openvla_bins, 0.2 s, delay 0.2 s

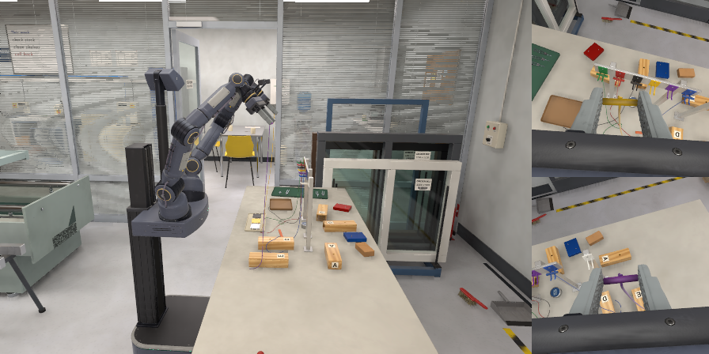R 21 -245 1545, 67 74 1, -26 25 -93, 39. L 50 -359 1954, 70 66 28, 14 26 -96, 39. Base. Camera 1637, 1 -96 -27

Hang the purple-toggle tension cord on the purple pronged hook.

128 128 128 128 128 128 67 128 128 128 128 128 128 0 135 142 128
